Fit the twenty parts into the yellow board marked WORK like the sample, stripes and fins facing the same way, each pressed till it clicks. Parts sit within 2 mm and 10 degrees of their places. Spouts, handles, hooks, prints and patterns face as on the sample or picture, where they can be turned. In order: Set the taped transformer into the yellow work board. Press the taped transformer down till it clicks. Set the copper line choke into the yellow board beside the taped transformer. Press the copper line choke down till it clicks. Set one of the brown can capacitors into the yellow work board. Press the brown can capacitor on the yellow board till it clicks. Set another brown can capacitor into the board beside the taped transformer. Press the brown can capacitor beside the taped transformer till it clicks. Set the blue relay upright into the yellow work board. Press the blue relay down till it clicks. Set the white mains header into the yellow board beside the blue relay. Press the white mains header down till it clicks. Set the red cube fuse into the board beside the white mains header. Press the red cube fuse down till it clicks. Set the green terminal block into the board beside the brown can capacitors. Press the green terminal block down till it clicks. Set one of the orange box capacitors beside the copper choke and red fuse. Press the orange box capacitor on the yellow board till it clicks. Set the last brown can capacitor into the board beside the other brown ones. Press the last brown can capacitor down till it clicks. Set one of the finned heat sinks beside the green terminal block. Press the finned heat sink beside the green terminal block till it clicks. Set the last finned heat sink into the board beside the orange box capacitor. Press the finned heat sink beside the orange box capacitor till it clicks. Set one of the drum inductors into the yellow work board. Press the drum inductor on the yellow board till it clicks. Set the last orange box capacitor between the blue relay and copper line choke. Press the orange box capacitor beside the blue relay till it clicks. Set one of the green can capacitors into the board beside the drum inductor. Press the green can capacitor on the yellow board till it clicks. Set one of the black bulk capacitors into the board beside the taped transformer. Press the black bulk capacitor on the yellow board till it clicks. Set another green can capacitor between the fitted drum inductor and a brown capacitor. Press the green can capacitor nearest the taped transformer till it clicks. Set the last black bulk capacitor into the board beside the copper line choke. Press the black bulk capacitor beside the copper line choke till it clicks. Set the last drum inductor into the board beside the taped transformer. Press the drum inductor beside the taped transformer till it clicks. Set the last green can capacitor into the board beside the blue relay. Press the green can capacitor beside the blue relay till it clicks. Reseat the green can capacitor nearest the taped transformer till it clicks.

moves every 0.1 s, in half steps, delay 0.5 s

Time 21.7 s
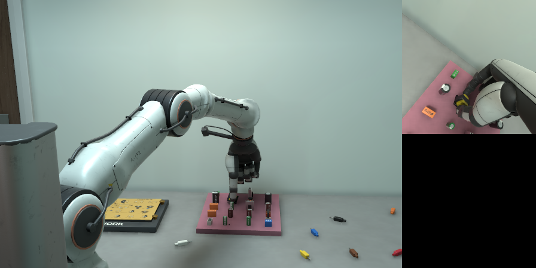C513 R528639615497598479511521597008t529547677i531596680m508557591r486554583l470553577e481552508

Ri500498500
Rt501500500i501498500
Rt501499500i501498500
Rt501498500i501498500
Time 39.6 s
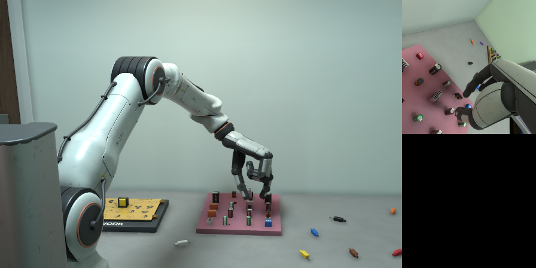C513 R543629584501597476600498494011t530542677i530592678m508557591r486554583l470553577e469536505

hold
hold
hold
hold
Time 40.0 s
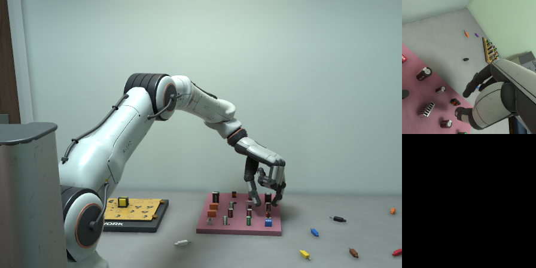C513 R548633582499597475599497487011t530542677i530592678m508557591r486554583l470553577e472543507

R497498500
hold
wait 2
R503506497
R509514498500498500500
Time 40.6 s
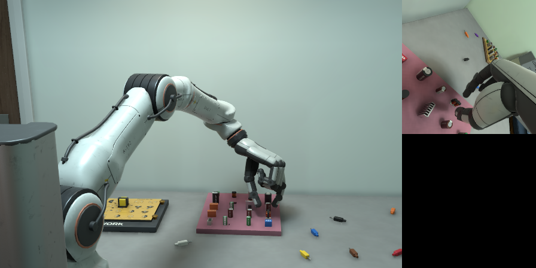C513 R548633582500597475599497487011t530542677i530592678m508557591r486554583l470553577e472543507

R507524496
R503528497500498500500
R499524498
R499514498
hold
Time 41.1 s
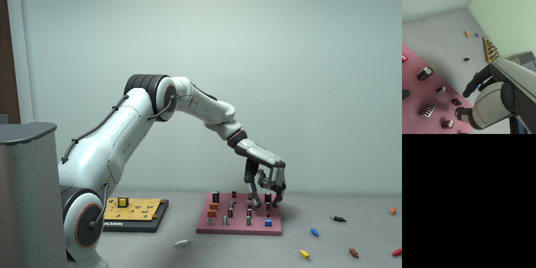C513 R548635582500597475599497488011t530542677i530592678m508557591r486554583l470553577e473544508

hold
R499498498
hold
Rt498503501i500498500
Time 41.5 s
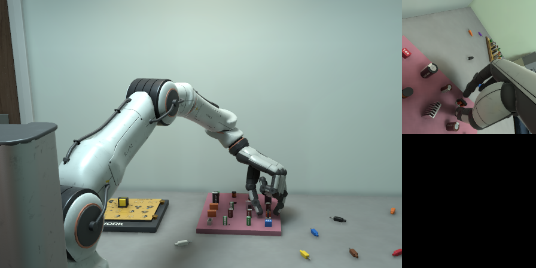C513 R549640582500597474599497489011t530542677i530592678m508557591r486554583l470553577e473546508

Rt498504500i501498500
Rt499505500i501498500
Rt501507499i501498500
Ri500498500
Ri500498500
Ri500498500
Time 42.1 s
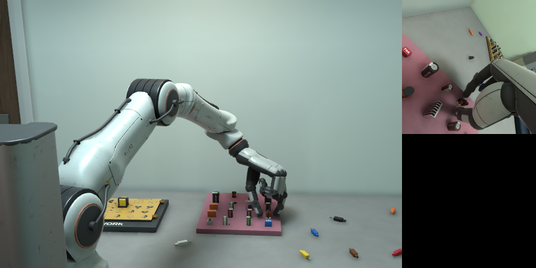C513 R549641582500597475599497489010t529543678i530591678m508557591r486554583l470553577e473546508

Ri500497500
Ri500497500
Ri500496499
Ri499496499
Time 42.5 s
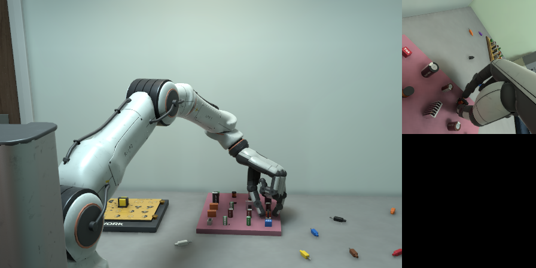C513 R549641582500597475599497489001t529550677i531588678m508557591r486554583l470553577e473546508

Rt501501500i499495499
Rt501503500
Rt501504499i500495498
Rt501505499
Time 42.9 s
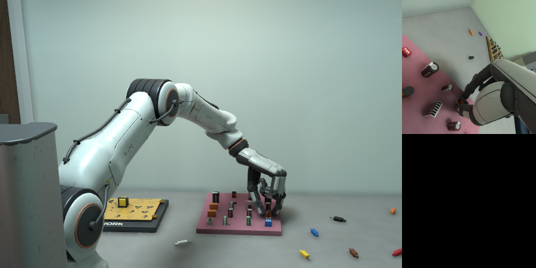C513 R549641582500597475599497489000t529551677i531586679m508557591r486554583l470553577e473546508

Rt501504499
R499496498
R499490498
R499480498
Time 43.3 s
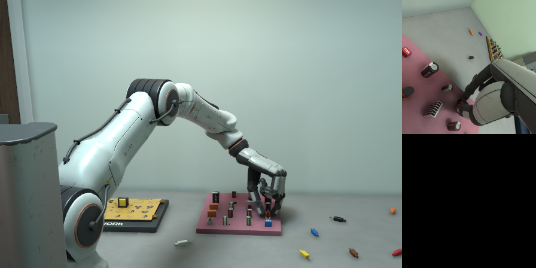C513 R549640582500597475599497489000t529550678i530583678m508557591r486554583l470553577e473546508

R499472498
R499474498
R500484497
hold
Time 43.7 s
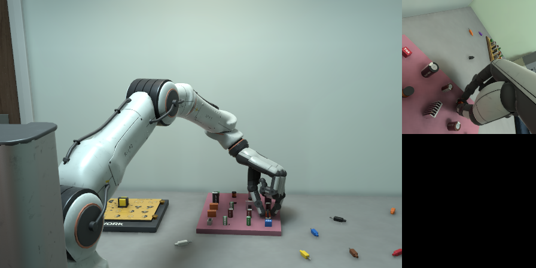C513 R549640582500597475599497489000t530550678i531583677m508557591r486554583l470553577e473545508

hold
hold
hold
hold
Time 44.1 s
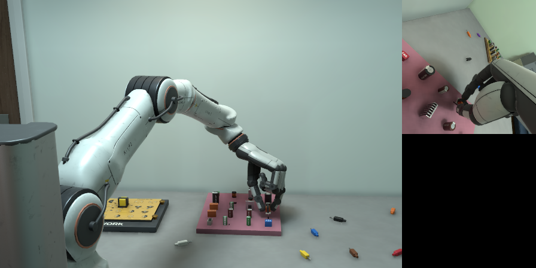C513 R549636582500597475599497489000t530550678i531583677m508557591r486554583l470553577e473544508

hold
hold
hold
hold
R493486501500498500500
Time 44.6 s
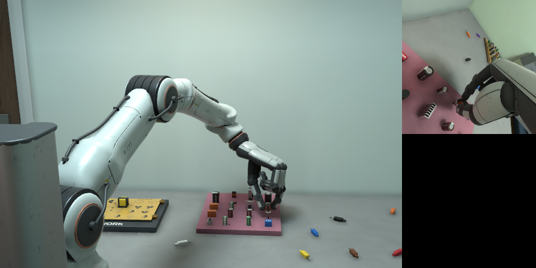C513 R549635582500597475599497489000t530550678i531583677m508557591r486554583l470553577e473544508

R483474501500494500500
R463468505500488500500
R442472509500480500500
R422474516500472500500
R410480518501466502500
